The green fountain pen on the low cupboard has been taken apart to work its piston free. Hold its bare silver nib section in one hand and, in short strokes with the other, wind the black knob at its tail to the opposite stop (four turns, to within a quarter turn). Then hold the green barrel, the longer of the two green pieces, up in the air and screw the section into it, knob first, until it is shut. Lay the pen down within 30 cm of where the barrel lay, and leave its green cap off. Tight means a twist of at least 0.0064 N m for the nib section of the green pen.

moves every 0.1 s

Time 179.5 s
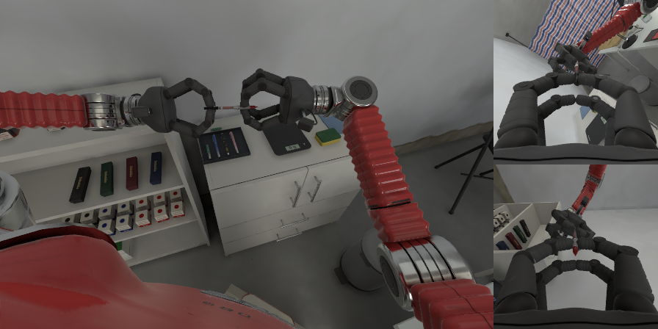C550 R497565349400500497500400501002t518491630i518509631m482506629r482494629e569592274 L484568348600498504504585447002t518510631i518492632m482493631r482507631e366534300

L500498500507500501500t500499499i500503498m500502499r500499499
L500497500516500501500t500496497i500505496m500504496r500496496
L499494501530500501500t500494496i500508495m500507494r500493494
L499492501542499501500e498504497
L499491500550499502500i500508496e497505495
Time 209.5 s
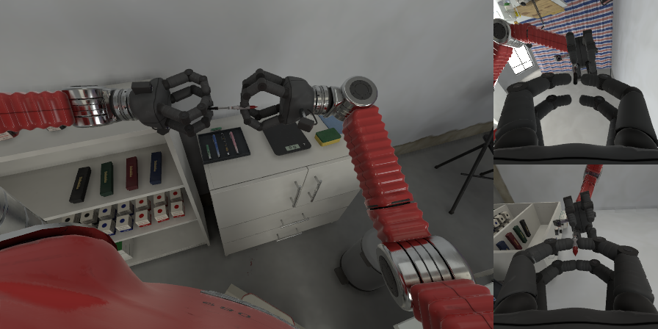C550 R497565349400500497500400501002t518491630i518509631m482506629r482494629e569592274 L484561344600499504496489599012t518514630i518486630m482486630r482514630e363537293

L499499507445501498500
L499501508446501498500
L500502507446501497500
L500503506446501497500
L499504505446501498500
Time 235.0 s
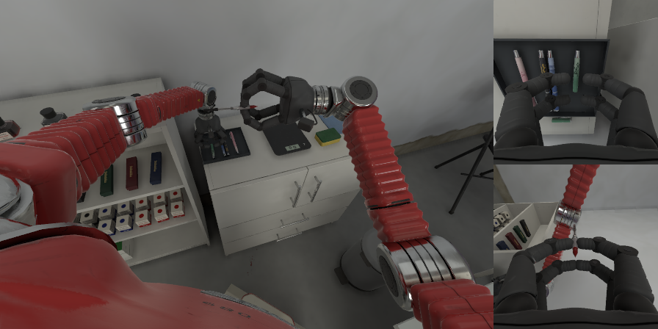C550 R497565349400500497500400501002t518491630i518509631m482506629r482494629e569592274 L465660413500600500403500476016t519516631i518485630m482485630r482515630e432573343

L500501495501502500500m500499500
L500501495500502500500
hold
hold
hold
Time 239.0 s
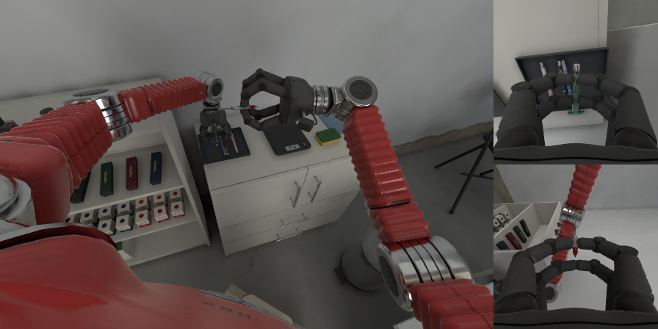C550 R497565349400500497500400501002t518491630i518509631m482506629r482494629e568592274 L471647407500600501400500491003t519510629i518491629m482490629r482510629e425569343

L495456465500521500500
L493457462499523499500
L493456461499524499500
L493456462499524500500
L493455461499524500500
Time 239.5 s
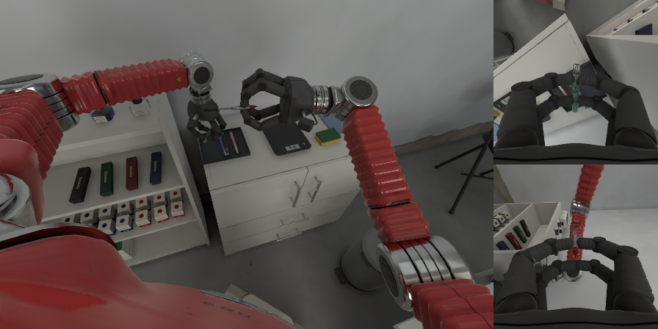C550 R497565349400500497500400501002t518491630i518509631m482506629r482494629e569592274 L468625388500600502405500532003t519510629i518491629m482490629r482510629e404559338

L492454460499525500500
L492456460499524500500
L493455461499524500500
L493456462499524500500
L493456462499524500500
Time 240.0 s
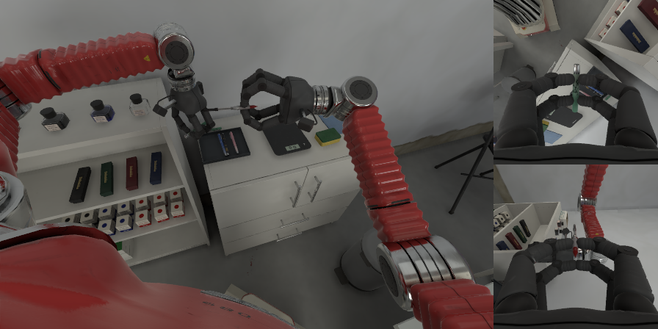C550 R497565349400500497500400501002t518491630i518509631m482506629r482494629e569592274 L464602368501600502427499568003t519510629i518491629m482490629r482510629e391548331

L493456462499524499500
L493456462499524500500
L493456462499524500500
L494456462499524500500
L493455461499524500500
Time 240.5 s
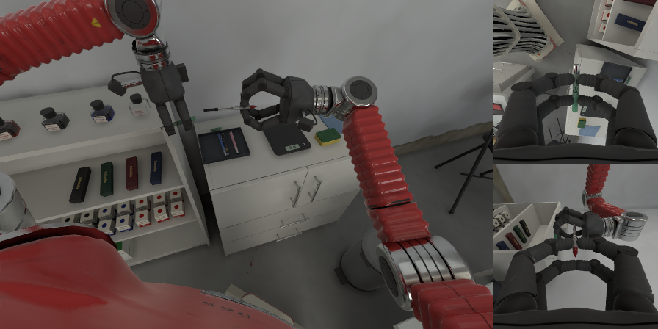C550 R497565349400500497500400501002t518491630i518509631m482506629r482494629e569592274 L460580348501600501462499593003t519510629i518491629m482490629r482510629e383540325

L494456462499524500500
L503466473499518500500
L513479486499511500500e514497515
L517490496
L514496500
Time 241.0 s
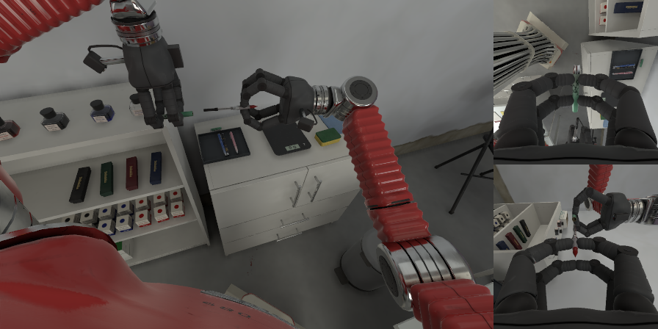C550 R496565349400500497500400501002t518491630i518509631m482506629r482494629e568592274 L464568339501600501484499599003t519510629i518491629m482490629r482510629e386537328

L507499500499500500500
hold
hold
hold
R499499499500499500500
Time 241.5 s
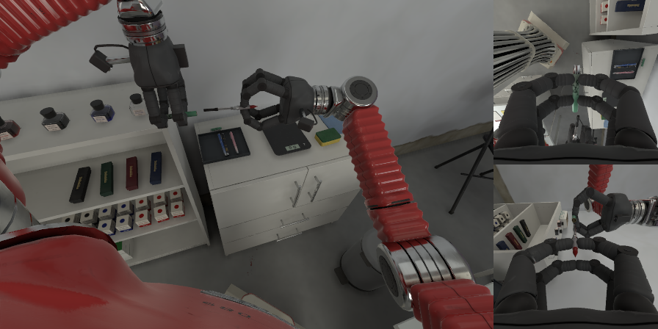C550 R497565349400500497500400501002t518491630i518509631m482506629r482494629e569592274 L465568339501600500484500599003t519510629i518491629m482490629r482510629e388537330

R499499498500498500500
R498499497500497500500
R497499497500496500500
R495499498
R494499498
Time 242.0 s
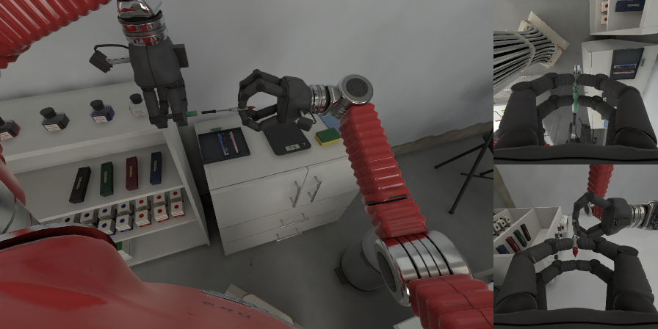C550 R495565348400500492500400501002t518491630i518509631m482506629r482494629e567590276 L465568339501600500484500599003t519510629i518491629m482490629r482510629e388537330

R494499498
hold
R498499499
hold
hold
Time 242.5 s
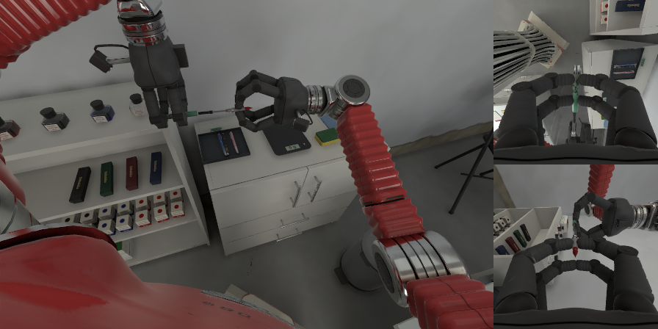C550 R494565348400500492500400501002t518491630i518509631m482506629r482494629e567591276 L465568339502600500484500599003t519510629i518491629m482490629r482510629e388537330

hold
hold
R499498500
hold
R498498500
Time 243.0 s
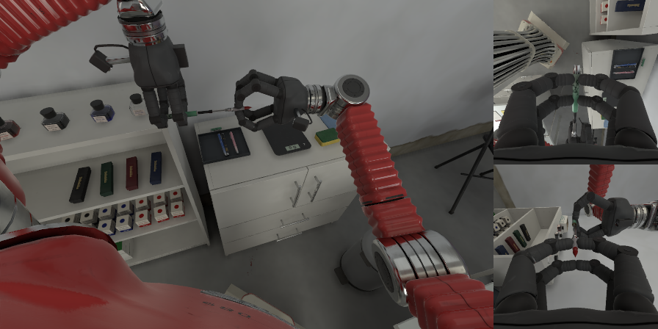C550 R494565348400500492500400501002t518491630i518509631m482506629r482494629e567590276 L465568339502600500484500599003t519510629i518491629m482490629r482510629e388537330

R496499499
R495499499
R494499498
R494499498
R494499498
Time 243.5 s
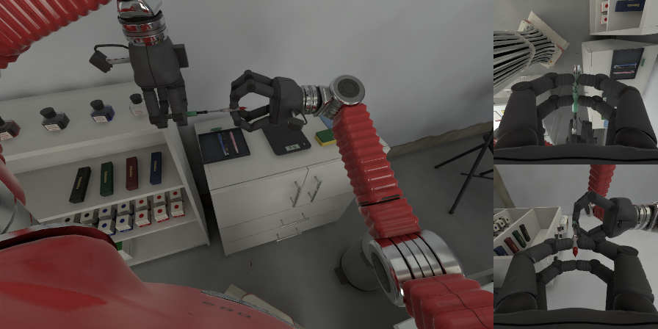C550 R491565348400500492500400501002t518491630i518509631m482506629r482494629e565591276 L465568339502600500484500599003t519510629i518491629m482490629r482510629e388537330

R494499498
R494499498
R494499499
R494498499
R494498498
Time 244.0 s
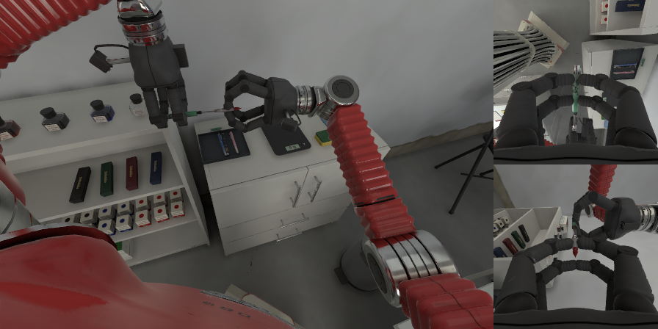C550 R488565347400500492500400501002t518491630i518509631m482506629r482494629e564591276 L465568339502600500484500599003t519510629i518491629m482490629r482510629e388537330

R494499498
R494499498
R494499498
R494499498
R494499499
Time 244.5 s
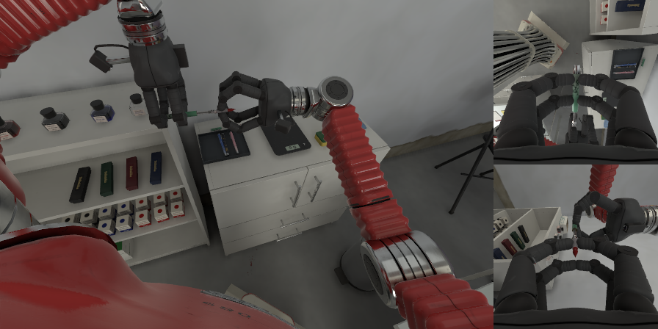C550 R485565347400500492500400501002t518491630i518509631m482506629r482494629e562591276 L465568339502600500484500599003t519510629i518491629m482490629r482510629e388537330

R495498499
R495498498
R494499498
R494499498
R494499498e503498502
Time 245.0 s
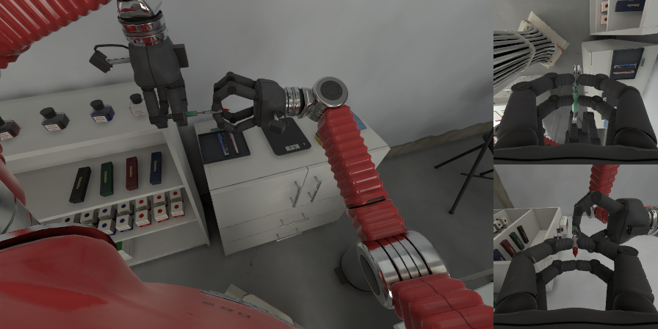C550 R482565346400500492500400501002t518491630i518509631m482506629r482494629e561591276 L465568339502600500484500599003t519510629i518491629m482490629r482510629e388537330

R494499498e505497503
R494499499e505496502
R494499499e502497502
R495499498e500500501
R495499498 L500499499i500507497r500491495
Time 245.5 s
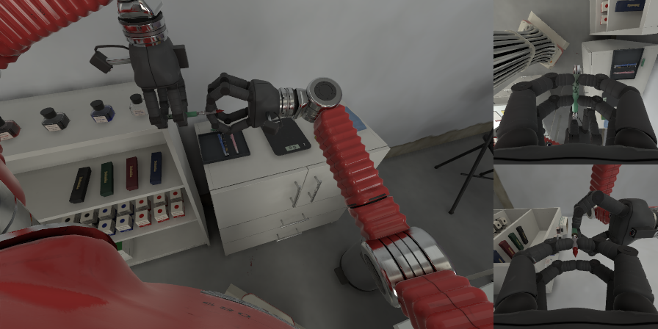C550 R479565346400500492500400501002t518491630i518509631m482506629r482494629e563590276 L465568339501600500484500599003t519510629i518491629m482490629r482510629e388537330

R494499498
R494499498
R496499499
R497498499
hold
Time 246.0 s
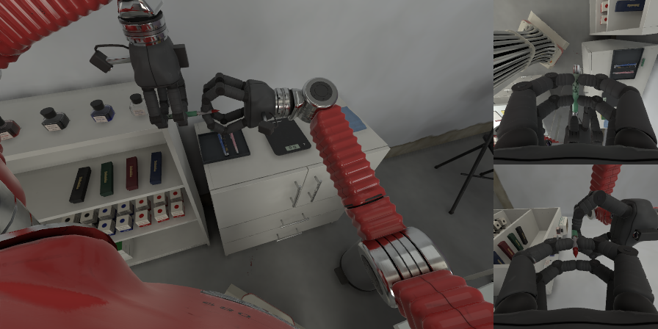C550 R477565346400500492500400501002t518491630i518509631m482506629r482494629e561591277 L465568339501600500484500599003t519510629i518491630m482490629r482510629e388537330

hold
hold
hold
hold
R499499499497500499500
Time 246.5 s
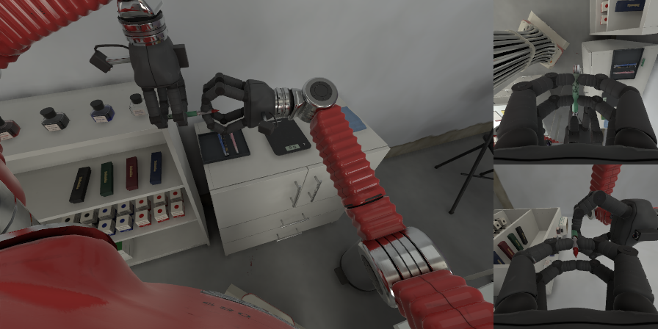C550 R477565346400500492500400501002t518491630i518509631m482506629r482494629e561590277 L465568339501600500484500599003t519510629i518491630m482490629r482510629e388537330

R499501499490500498500
R499502499485500497500
R499502499484500498500
R499501498484500498500
R499501498484500497500
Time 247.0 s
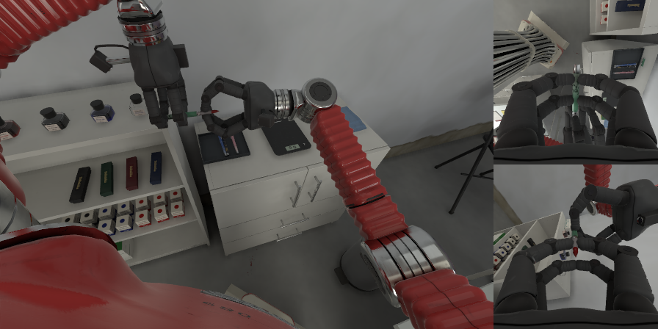C550 R477567345400502491496404527002t518491630i518509631m482506629r482494629e562590277 L465568339502600500484500599003t519510629i518491630m482490630r482510629e388537330

R499501498484500497500
R499501498484501497500
R499501498484501497500
R499501498484500498500
R499500498487500498500
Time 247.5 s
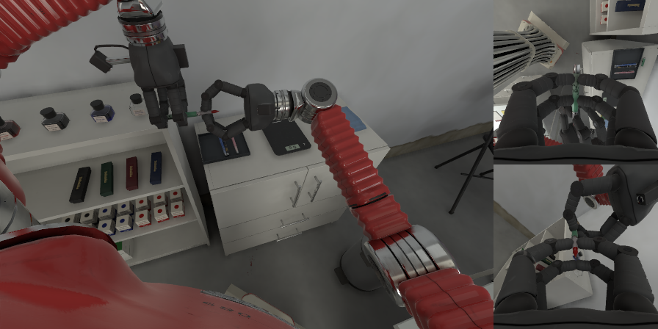C550 R477568345400503491492416554002t518491630i518509631m482506629r482494629e564590277 L465568339502600500484500599003t519510629i518491630m482490630r482510629e388537330

hold
Li500507495
R499499499500500500500
hold
R499499499496500500500
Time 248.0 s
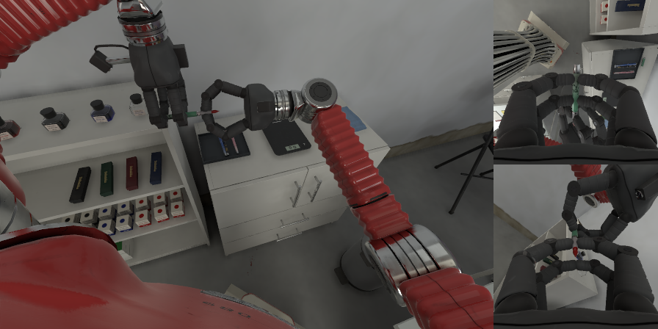C550 R477568345400504491491418557002t518491630i518509631m482506629r482494629e564590277 L465568339502600500484500599003t519510629i518491630m482490630r482510629e388537330

R499500498490500499500
R499501497478501496500
R500502495464501494500
R500502493453501493500
R500502492447501492500
